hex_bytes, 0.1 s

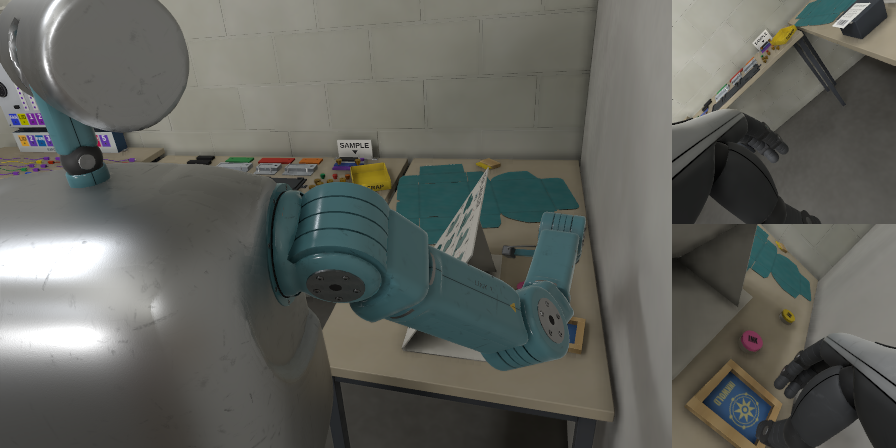R 358 668 860, 0 100 0, 45 0 89, 38, tips 15 20 124, 21 73 125, 4 73 125. L -497 587 862, 0 100 0, -24 0 -97, 73, tips 15 -3 125, 21 -91 126, 4 -91 125. Base. Camera 811, -6 47 88, 99 12 0

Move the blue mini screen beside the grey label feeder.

7FF7FF8698008008009BE8008008008008008008008008008007FF8668008008003B2800800800800800800800800800800800800
